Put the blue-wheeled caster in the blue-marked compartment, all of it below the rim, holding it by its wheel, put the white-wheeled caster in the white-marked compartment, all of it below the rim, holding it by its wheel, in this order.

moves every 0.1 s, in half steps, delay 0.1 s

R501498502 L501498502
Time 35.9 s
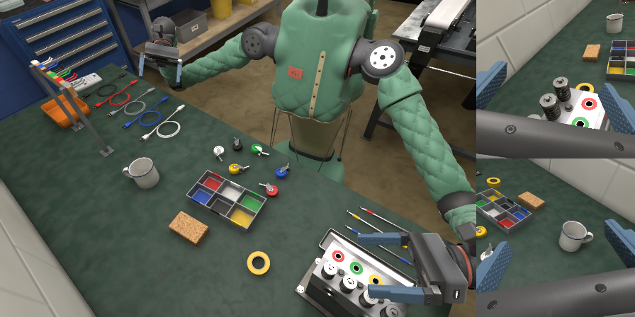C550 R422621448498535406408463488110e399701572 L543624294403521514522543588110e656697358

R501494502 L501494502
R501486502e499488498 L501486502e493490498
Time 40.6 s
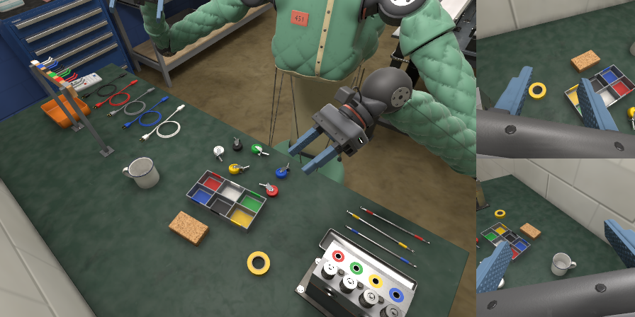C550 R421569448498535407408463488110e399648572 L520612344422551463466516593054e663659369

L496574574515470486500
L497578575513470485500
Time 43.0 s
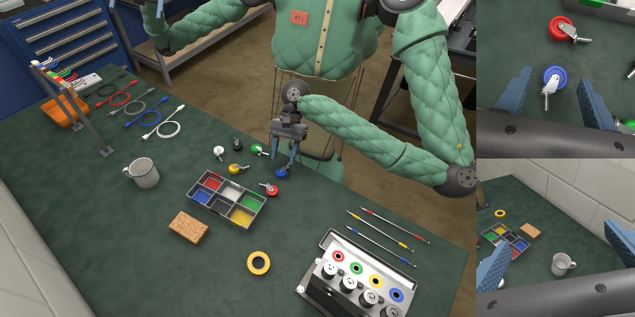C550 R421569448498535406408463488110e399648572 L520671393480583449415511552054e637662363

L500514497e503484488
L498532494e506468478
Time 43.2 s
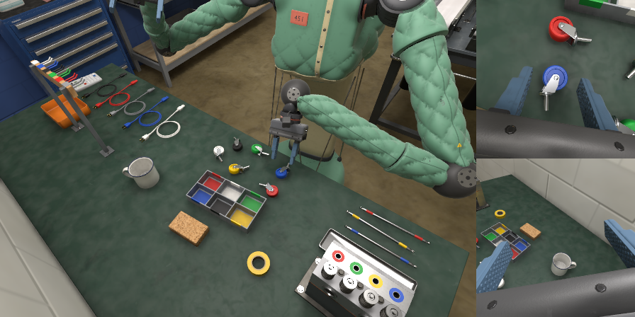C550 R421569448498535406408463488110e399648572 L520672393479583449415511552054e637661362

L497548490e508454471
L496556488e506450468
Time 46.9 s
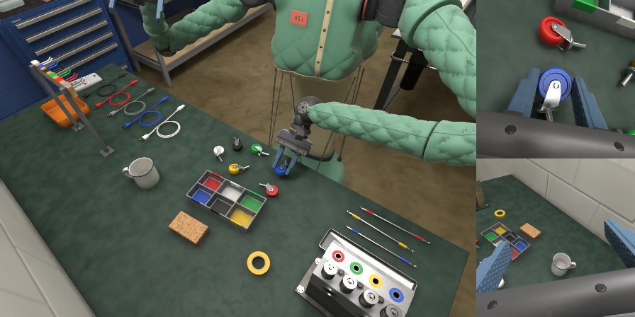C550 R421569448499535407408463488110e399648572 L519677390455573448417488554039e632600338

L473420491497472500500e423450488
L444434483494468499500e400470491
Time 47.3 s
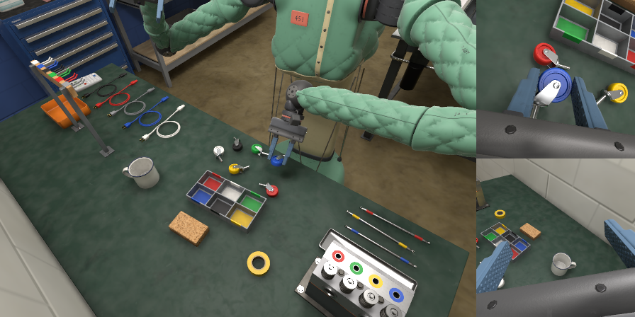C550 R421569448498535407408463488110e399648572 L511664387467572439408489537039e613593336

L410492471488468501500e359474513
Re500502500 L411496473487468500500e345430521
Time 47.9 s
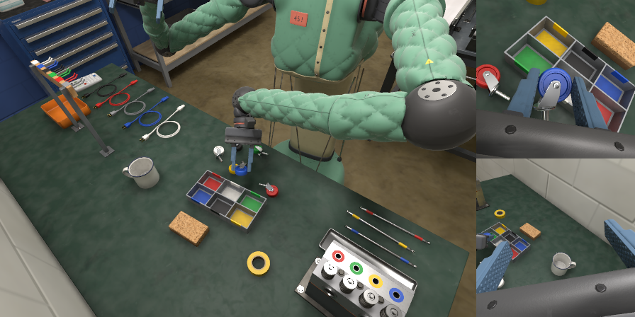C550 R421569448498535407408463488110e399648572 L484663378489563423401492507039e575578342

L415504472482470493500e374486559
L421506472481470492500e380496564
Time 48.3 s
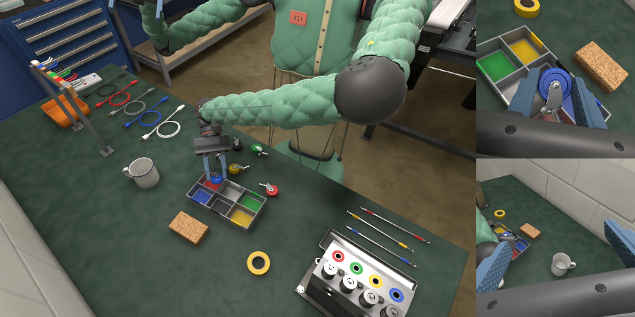C550 R421568448498535407408463488110e398647572 L466663372511552416401497485039e549572354

L445500484487480493500e415502560
L474506492494490495500
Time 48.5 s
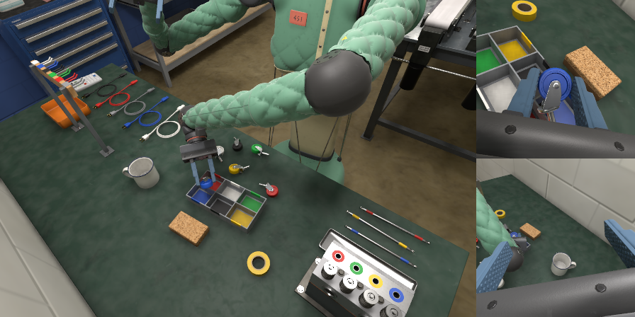C550 R421568448498535407408463488110e399647572 L458665370522546414403499475039e538572361

L492498496
R507494500
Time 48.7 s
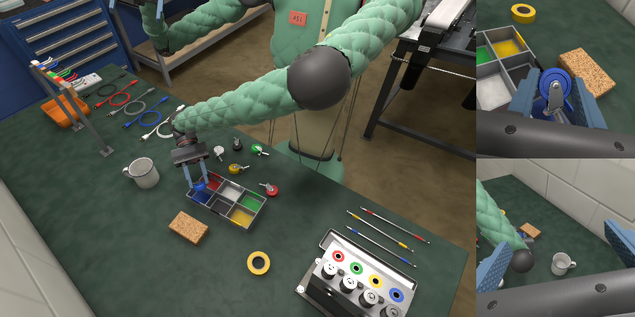C550 R421569448499535406408463488110e398647572 L454666369527543414404501470039e533573365

hold
hold
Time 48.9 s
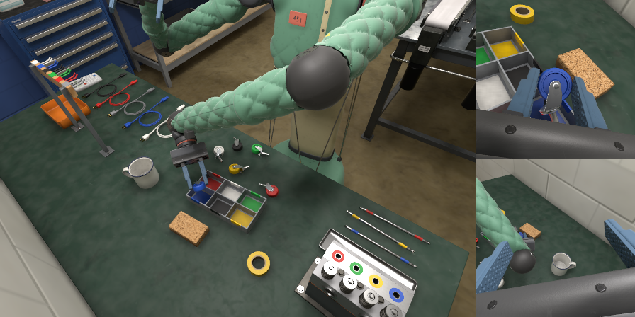C550 R422569448498535407408463488110e398647572 L454666368527543414404500471039e533573365

hold
hold
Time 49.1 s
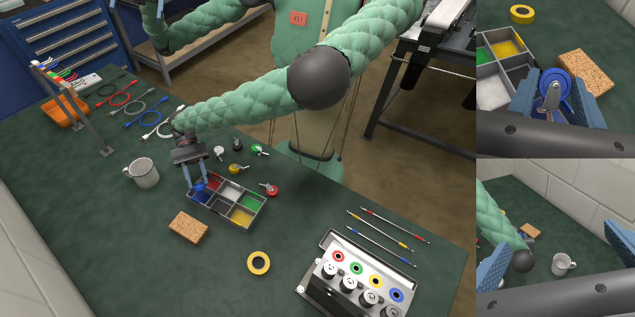C550 R421569448498535407408463488110e398647572 L454666369526543414404500471039e533573365

R503496500
hold
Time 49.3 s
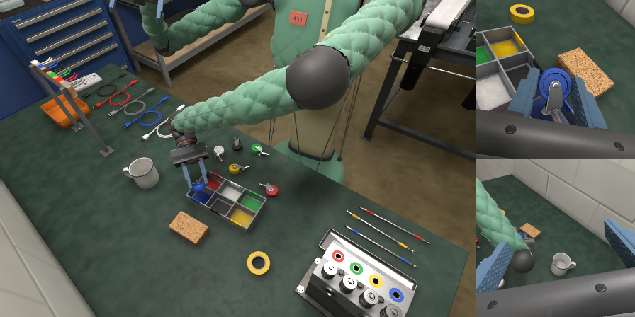C550 R421569448498535406408463488110e398647572 L454666369526543414404501471039e533573365

hold
hold
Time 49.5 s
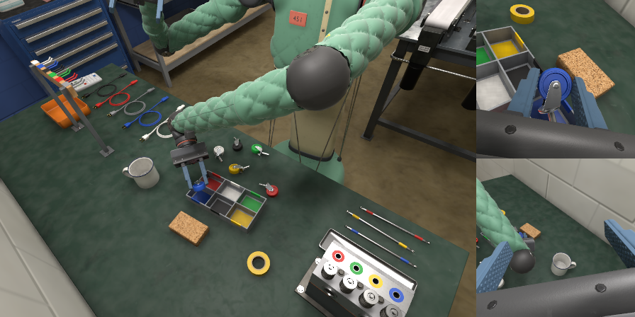C550 R421569448499535406408463488110e398647572 L454666368527543414404501471039e533573365

hold
hold
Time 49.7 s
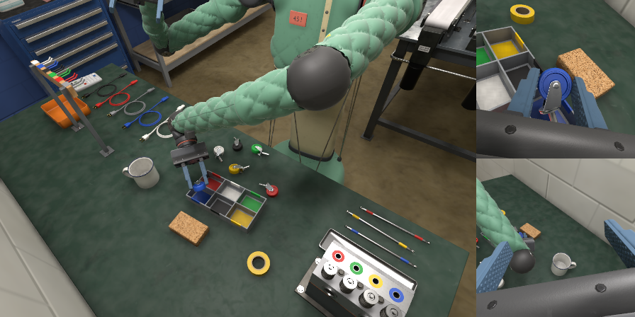C550 R421569448499535407408463487110e398647572 L454666368527543414404500471039e533573365

hold
L501516502
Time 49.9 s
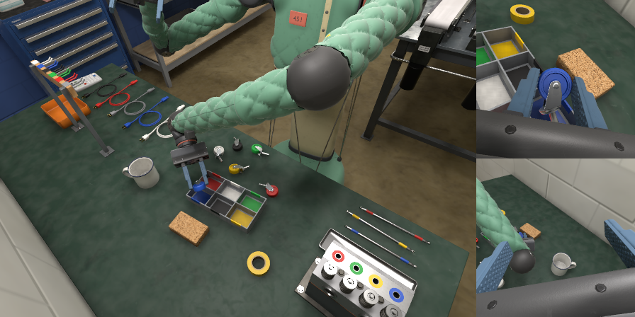C550 R421569448499535406408463487110e398647572 L454666368527543414404501471039e533573365

L501534502
L501544502
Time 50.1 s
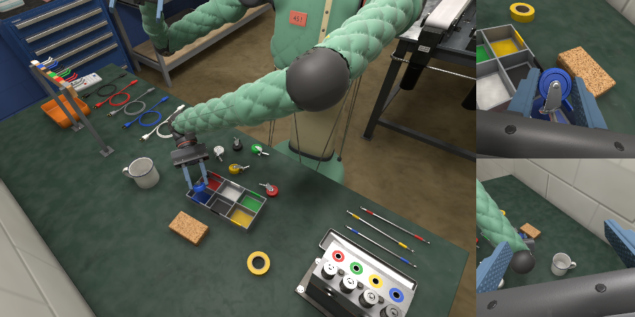C550 R421569448498535406408463488110e398647572 L454670369527543414404501471039e532576365

L500538500
L501530502
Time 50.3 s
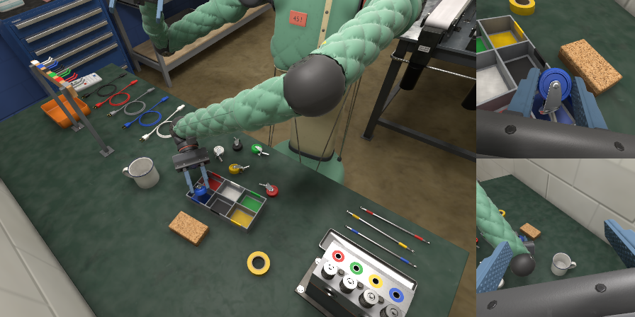C550 R421569448498535407408463488110e398647572 L454674368527543414404501471039e531579366

L504520502
hold
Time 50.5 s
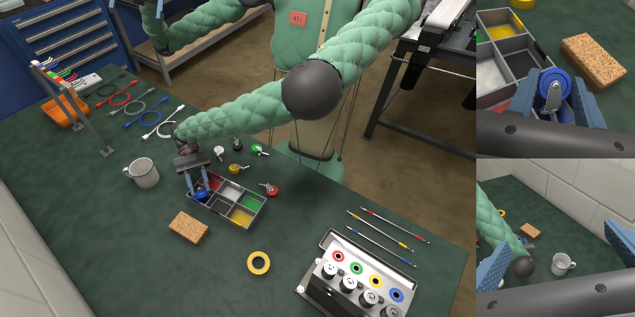C550 R421569448498535407408463488110e398647572 L454676368527543414404501471039e531580366

hold
hold
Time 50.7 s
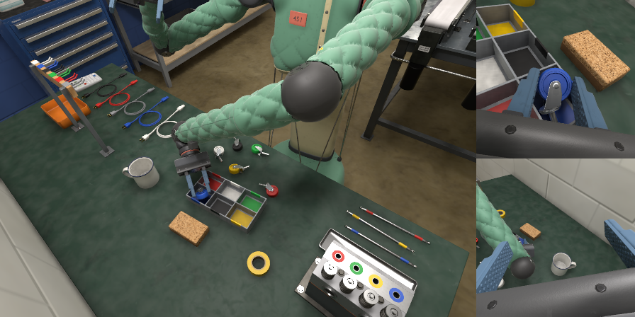C550 R421569448498535407408463488110e398647572 L454677369526543414404500471039e531581366

hold
L503498500500500500516
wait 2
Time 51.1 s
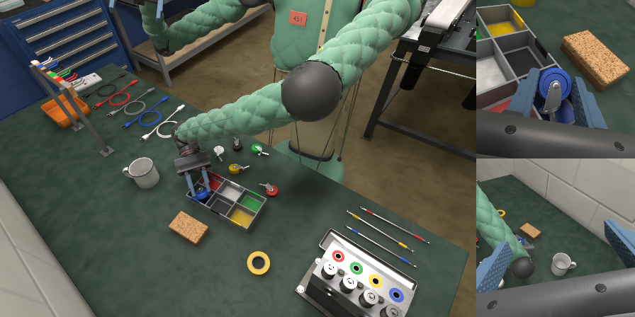C550 R421569448498535406408463488110e398647572 L454677368526543414404501471039e531581366

hold
hold
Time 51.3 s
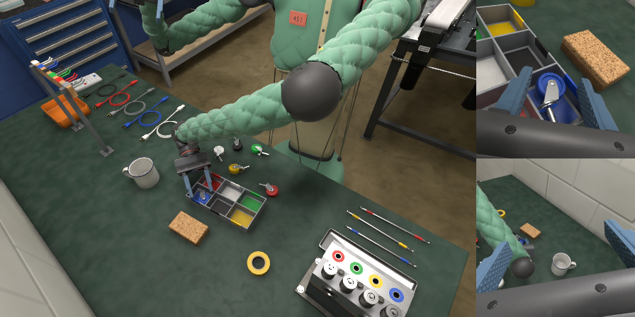C550 R421569448498535406408463488110e398647572 L454677368527543414404501471055e531581366

hold
hold
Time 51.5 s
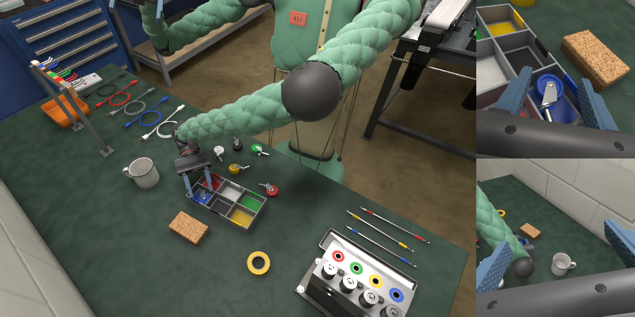C550 R421569448498535406408463488110e398647572 L454677368526543414404501471055e531581366

L501474502501500502500
L502450506504502502500
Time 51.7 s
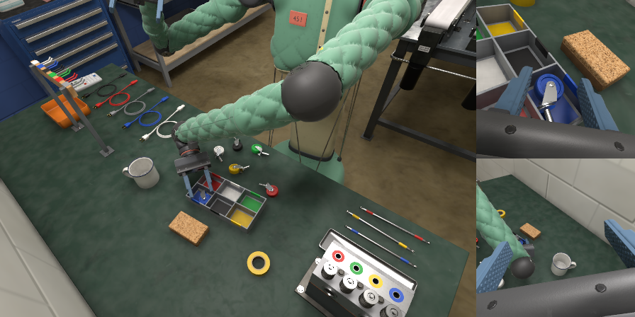C550 R421569448498535406408463488110e398647572 L454677368526543414404501471055e531581366

L507434525509504506500
L513434553516506508500e512458493
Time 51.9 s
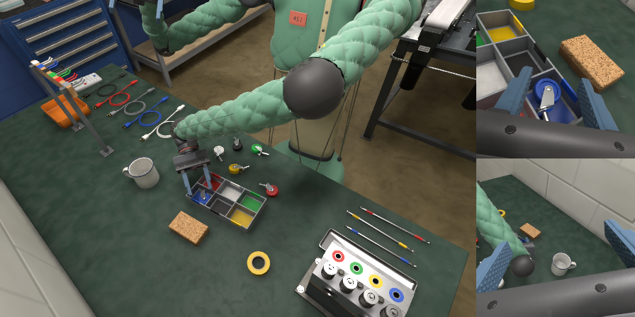C550 R421569448499535406408463487110e398647572 L454671369525545414404500472055e533576364

L517452578519508508500e496444508
L520476598520510507500e487460515
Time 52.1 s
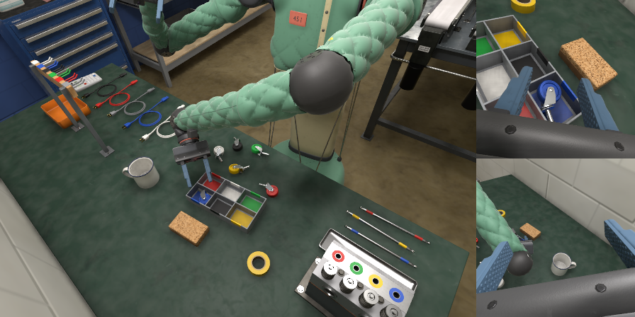C550 R421569448499535406408463488110e399647572 L455666374523549416404499473055e535573363

L522498604519508505500e487494513
L522506607520508507500
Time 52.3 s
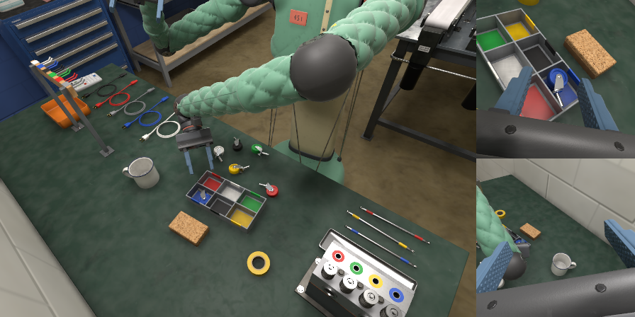C550 R421569448498535406408463488110e399647572 L456663383518556419403498477055e534567364

L523508606519508508500
L525512605519508508500
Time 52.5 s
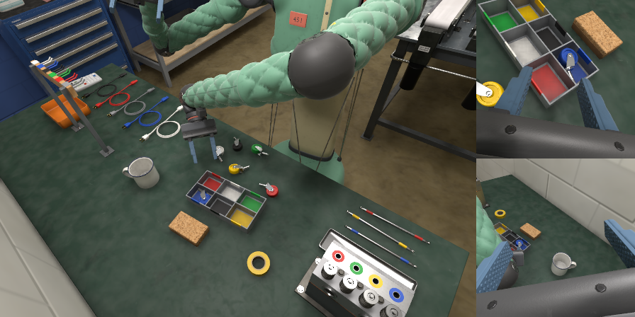C550 R421569448499535406408463487110e398647572 L459664397513563424402497481055e533569365

L523520606520508507500
L522524601520508507500
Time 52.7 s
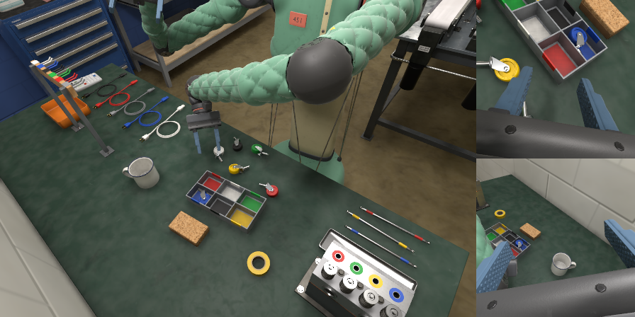C550 R421569448499535407408463487110e398647572 L460665405510567426402495483055e533570365

L517524585518508507500
L514522565512506506500e486530508
